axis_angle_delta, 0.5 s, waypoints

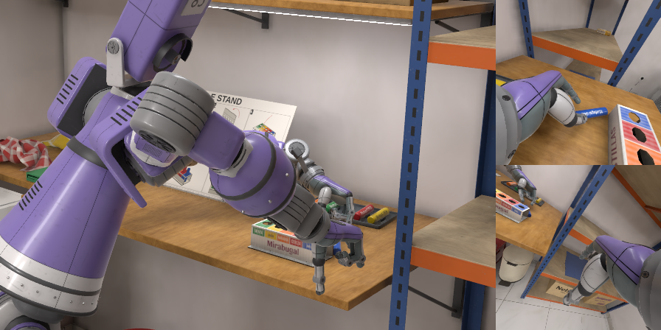R 354 -352 978, 24 6 -97, 93 26 25, 61, tips 15 -5 125, 15 98 125, 6 44 74, -10 40 66. L 592 64 899, -34 -62 -71, -88 48 0, 15, tips 15 -26 125, 15 -68 125, 7 -43 74, -10 -41 66. Base. Camera -376 -1534 1561, 40 88 -27, 91 -41 2

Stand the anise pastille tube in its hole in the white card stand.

right position: 0.0 0.0 0.0; gripper: 6.1; thumb: 0.0 0.0 0.0; index: 0.0 0.0 0.0; middle: 0.0 0.0 -0.1; ring: 0.0 0.0 0.0
left position: -0.3 -0.7 -2.9; thumb: 0.0 0.0 0.0; index: 0.0 0.0 0.0; middle: 0.0 0.0 0.0; ring: 0.0 0.0 0.0
base: 0.0 0.0 0.0
